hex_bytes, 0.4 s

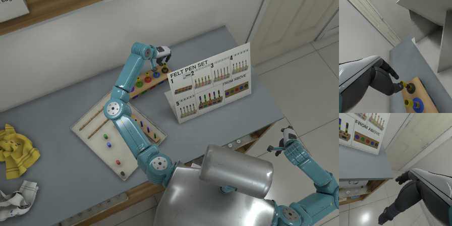R 501 1248 369, 0 100 0, 39 0 92, 96, tips 15 -12 123, 21 106 124, 4 106 125. L -23 1244 782, 3 100 3, -75 5 -66, 7, tips 15 -32 124, 15 -62 125, 7 -46 66. Base. Camera 1384, 0 93 38, 100 0 0

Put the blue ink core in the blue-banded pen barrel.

8008008008008008000008008008008008008008008008009FAB7A6F77F380B8CCECA8008008008008008007F881683E800800800
